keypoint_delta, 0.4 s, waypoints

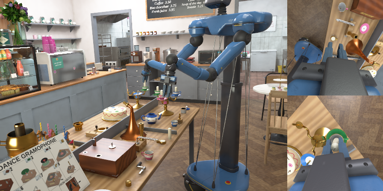R -11 435 2552, -22 94 27, 80 2 59, 22. L 125 342 1448, -19 98 -9, -93 -15 34, 18. Base. Camera 709, -1 23 97, 100 5 0

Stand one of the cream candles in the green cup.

R500509501504501502497501497 L500500500 B500500500
